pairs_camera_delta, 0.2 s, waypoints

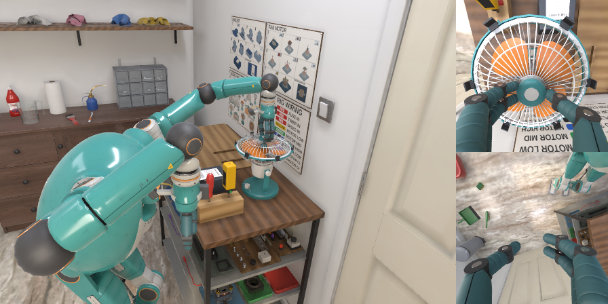R -89 188 717, -2 90 44, -8 -44 89, 36, tips 0 -27 145, 12 26 147, -12 26 146. L 159 -69 1382, -3 89 45, -29 -44 85, 41, tips 0 30 146, 12 -29 146, -12 -28 147. Base. Camera 821, 3 -90 -44

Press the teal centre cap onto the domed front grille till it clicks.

R: position x=+0 y=+0 z=+0 rotation rx=+0.2 ry=+0.3 rz=-0.7 thumb thumb_x=+0 thumb_y=+0 thumb_z=+0 index index_x=+0 index_y=+0 index_z=-1 middle middle_x=+0 middle_y=+0 middle_z=+0 | L: position x=+0 y=+0 z=+0 rotation rx=+0.0 ry=-0.1 rz=+0.2 grip=+12 thumb thumb_x=+0 thumb_y=+6 thumb_z=+0 index index_x=+0 index_y=-6 index_z=+0 middle middle_x=+0 middle_y=-7 middle_z=+0 | base forward=+0 left=+0 turn_left=+0.0
